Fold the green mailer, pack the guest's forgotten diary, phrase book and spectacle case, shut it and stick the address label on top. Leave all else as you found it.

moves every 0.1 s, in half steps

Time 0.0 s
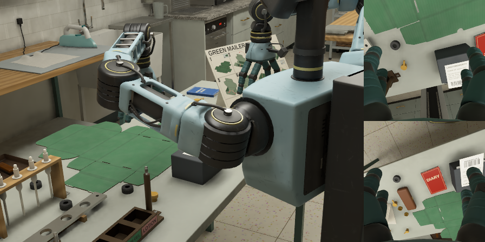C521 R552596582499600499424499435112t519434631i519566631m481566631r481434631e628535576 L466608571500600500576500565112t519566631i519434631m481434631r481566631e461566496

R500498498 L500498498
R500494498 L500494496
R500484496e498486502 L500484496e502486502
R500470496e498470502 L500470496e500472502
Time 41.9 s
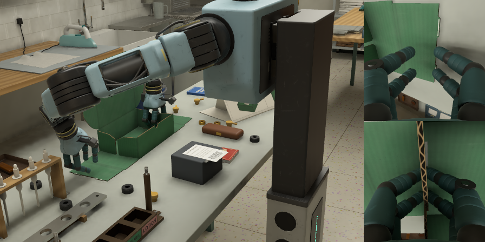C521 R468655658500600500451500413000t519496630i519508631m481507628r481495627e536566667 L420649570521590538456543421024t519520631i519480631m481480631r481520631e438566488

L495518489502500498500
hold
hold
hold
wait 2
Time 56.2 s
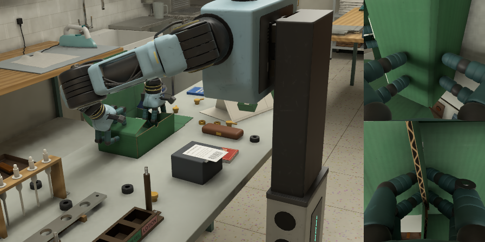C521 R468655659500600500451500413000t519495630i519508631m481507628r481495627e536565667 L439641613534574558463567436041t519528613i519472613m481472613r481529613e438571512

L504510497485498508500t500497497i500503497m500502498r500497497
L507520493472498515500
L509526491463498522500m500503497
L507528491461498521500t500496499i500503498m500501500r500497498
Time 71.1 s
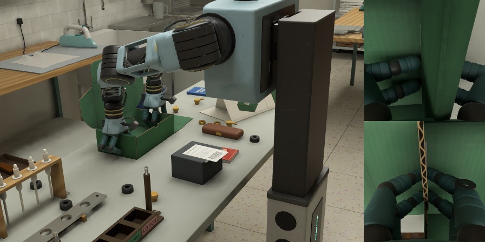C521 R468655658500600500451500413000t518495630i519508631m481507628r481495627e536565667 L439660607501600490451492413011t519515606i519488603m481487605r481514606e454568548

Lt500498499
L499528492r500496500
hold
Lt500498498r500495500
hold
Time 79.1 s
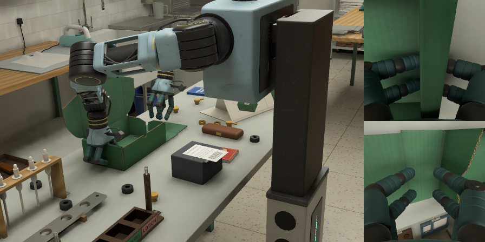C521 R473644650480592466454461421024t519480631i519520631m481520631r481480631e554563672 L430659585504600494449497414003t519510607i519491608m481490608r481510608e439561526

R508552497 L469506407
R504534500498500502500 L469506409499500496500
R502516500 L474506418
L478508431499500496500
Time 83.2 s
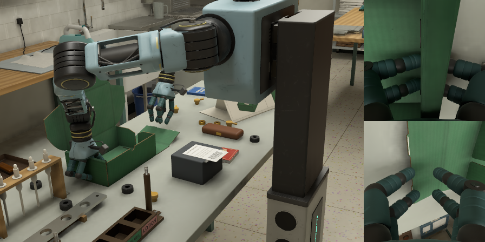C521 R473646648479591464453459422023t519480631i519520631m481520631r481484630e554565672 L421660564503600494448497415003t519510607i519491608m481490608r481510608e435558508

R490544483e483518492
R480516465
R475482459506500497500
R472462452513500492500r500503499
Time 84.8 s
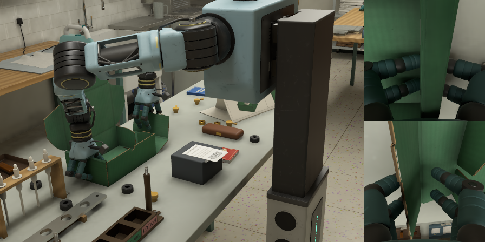C521 R463643631495600493448492415022t519478631i519516631m481516631r481478631e530561665 L421660564503600494448497414003t519510607i519491608m481491608r481510608e435558509

Rt500499500i500495500m500495500r500501500
Ri500495500m500495500r500501500
Ri500495500
Ri500495500m500495500r500501500
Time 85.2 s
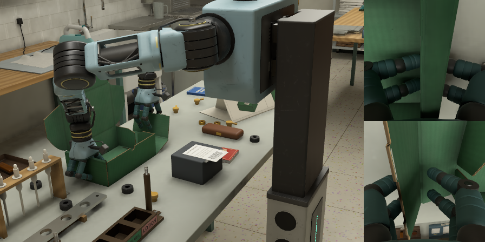C521 R463643631495600493448492415019t519476631i519511631m481511631r481476632e530561665 L421660564503600494448497414003t519510607i519491608m481491608r481510608e435558509

Rt500500501i500495500m500495500
Ri500495500m500495500
R498502498i500495500m500495500
Rt500504498i500497498m500497498r500506498
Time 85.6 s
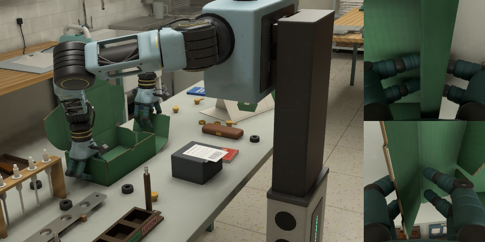C521 R463643631495600493448492415014t519475632i519506631m481506631r481475632e530561665 L421660564503600494448497414003t519510607i519491608m481491608r481510608e435558509

Rt500508497i500492496m500492496r500513496
Rt500512496i500487493m500488493r500519494
Ri500488493m500489494
Rt500508498i500491495m500491495r500514495
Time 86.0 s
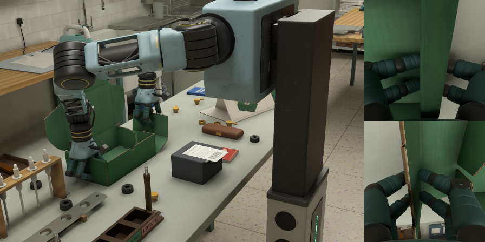C521 R463643631495600493448492415000t519483629i519498627m481498627r481484629e530561665 L421660564503600494448497414003t519510607i519491608m481491608r481510608e435558509

Rm500493497
hold
Rr500512496
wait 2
R495484491504498497500
R494468487511498493500
R489456478515498490500
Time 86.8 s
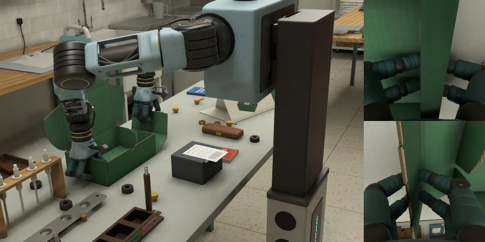C521 R462639630498600497449496414000t519483629i519498627m481498627r481484630e529559664 L421660564503600494448497414003t519510607i519491608m481491608r481510608e435558508

R485456474515498490500
R482458468515498490500i500492496m500493496
R478460463515498490500
R477466459515500490500
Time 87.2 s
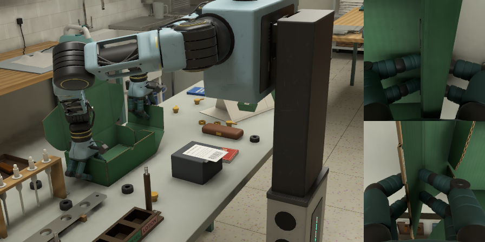C521 R459632625504600507449507414000t519484629i519498628m481498627r481484630e521556660 L421660564504600495448498414003t519510607i519491608m481490608r481509608e435558508

R475470457517500490500i500491495m500492495r500512496
R475476455518500488500
R474480452520500488500
R472484450520500488500e438490428
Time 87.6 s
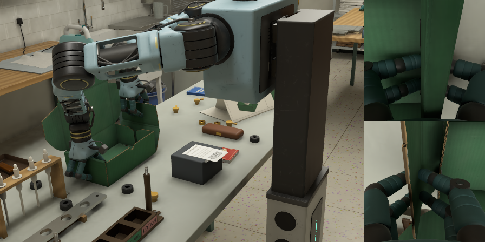C521 R455628619509598516450519415000t519484629i519498628m481498627r481484630e512554651 L421660564504600495448498414003t519510607i519491608m481490608r481509608e435558508

R472488448520500488500t500504499
R472494450518500488500i500490494
R474498452517500490500
R482500466
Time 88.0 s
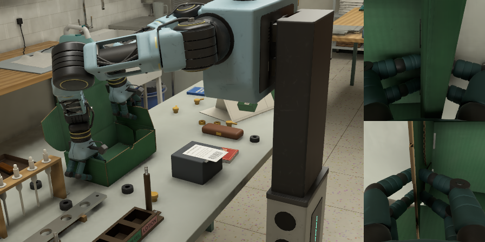C521 R450627610517594528452533419000t519483629i519498628m481498627r481484630e502554638 L421660564504600496448499414003t519510607i519491608m481490608r481509608e435558508

R492500481506498497500
Rm500491494
hold
Rr500512496
Rt500504499r500511496
Rt500497502i500499500m500501500r500503500
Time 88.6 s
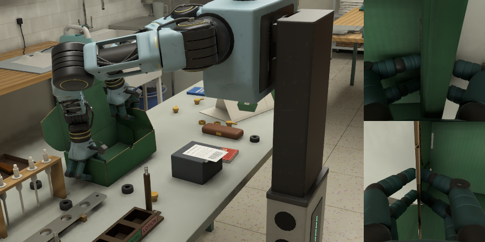C521 R449627609518594530452535419000t519483629i519499628m481498627r481483630e500554634 L421660564504600496448499414003t519510607i519491608m481490608r481509608e435558507

Rt500481505i500523508m500521507r500485505
Rt500467505i500547508m500553508r500463504
Rt500460501i500555505m500560505r500459502
R500500502t500469497i500542500m500550498r500468498
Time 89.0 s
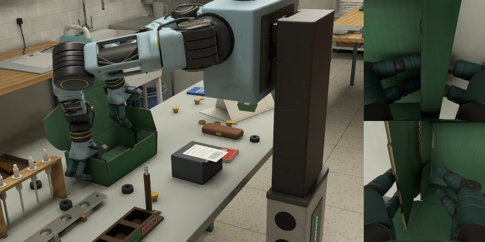C521 R450627608517594530452535419048t519460635i519524636m481525636r481463635e500554634 L421660564504600495448498414003t519510607i519491608m481490608r481509608e435558508

Rt500481496i500533494m500530494r500479496
Rt500491497i500519495r500485495
Rr500488496
Rr500496498
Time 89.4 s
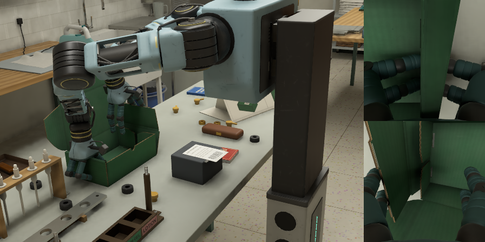C521 R450627609517594530453535419112t519435631i519564632m481565631r481433631e500554634 L421660564503600494448497415003t519510607i519491608m481490608r481509608e435558509

Rt500499500r500501500
hold
R500498502498500502500t500506501i500495500m500494500r500508501
R504490515489500507500t500513500i500488500m500488500r500513501
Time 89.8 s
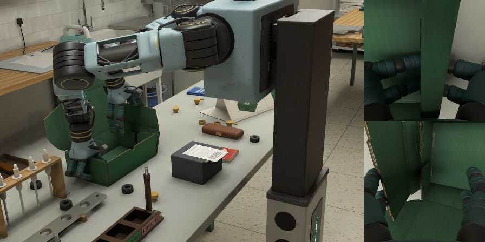C521 R450627609517594530452534419112t519435631i519565631m481565631r481434631e501554634 L421660564503600494448497415003t519510607i519491608m481490608r481509608e435558509

R508478529480498512500m500488500r500513500
R513470542474498515500t500511500i500490500m500489500r500512500
R514466546472496515500t500511500i500490500m500489500r500511500
R514464546472496515500t500512495i500490499m500488496r500512497
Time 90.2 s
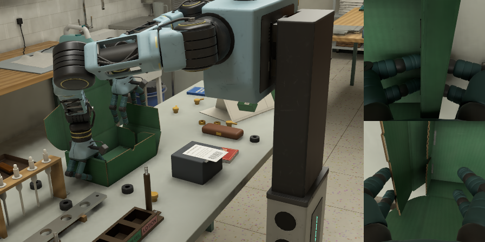C521 R451622614509598517451519415086t519450631i519552632m481551631r481449631e508552647 L421660564503600494448497415003t519510607i519491608m481490608r481509608e435558509

R515466544472496515500t500511491i500490495m500489492r500512492
R518472547472498515500t500516483i500490489m500486485r500513486e570492569
R522482551472498515500i500483482m500485484r500515484e573498563
R525492556472500517500t500505493m500495492r500505492e579504560
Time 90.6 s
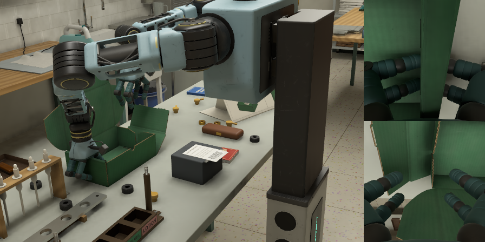C521 R454617622500600500452500412054t518468617i519538623m481535619r481464620e520550660 L421660564503600494448497415003t519510607i519491608m481490608r481509608e435558509

R529500560472500517500t500503496i500495493m500494494r500505494
R533504563470500514500t500500499m500500499r500499500
R533506563470500514500t500508497i500494500m500489497r500511497
R533506563472500515500t500501500i500499499m500499500r500502499
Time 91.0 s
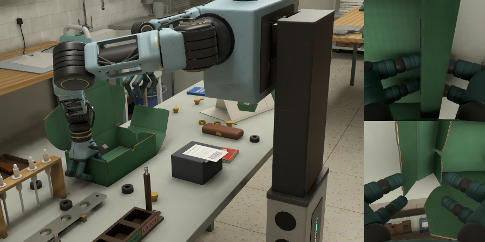C521 R459617632490598482453479414044t519471614i519531616m481530615r481469616e536553669 L421660564503600494448497415003t519510607i519491608m481490608r481509608e435558508

R533508563472500515500t500505498i500491497m500493497r500508497
R533508561472500515500t500498500i500500498m500502499r500499498
R531512556470500514500t500498500
R523524543472500515500
